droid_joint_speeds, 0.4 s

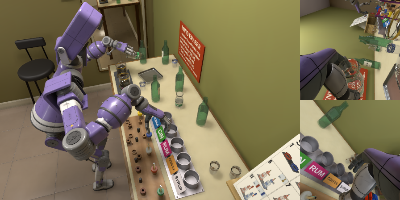R joints 131 87 -92 129 55 -91 41, 430 -418 202, -8 -42 -90, 98 -18 -1, 64, tips 15 7 124, 21 87 125, 4 86 125, -13 87 121. L joints 12 46 33 120 108 -53 -86, 465 311 185, 81 -19 -55, -15 85 -50, 44, tips 15 -12 124, 24 -71 125, 7 -70 125, -10 -43 55. Torso joints 418. Base. Camera 281 -986 956, 15 71 -69, 97 -25 -4

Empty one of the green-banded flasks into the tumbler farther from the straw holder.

[0.00, 0.00, 0.00, 0.00, 0.00, 0.00, 0.00, 0.33, 0.000, 0.000, 0.000, 0.000, 0.000, 0.000, 0.000, 0.000, 0.000, 0.000, 0.000, 0.000, 0.50, 0.61, -0.73, -0.11, -0.54, 0.51, 1.37, 0.70, 0.000, 0.000, 0.000, 0.000, 0.000, 0.000, 0.000, 0.000, 0.000, 0.000, 0.000, 0.000, 0.000, 0.000, 0.000, 0.000]
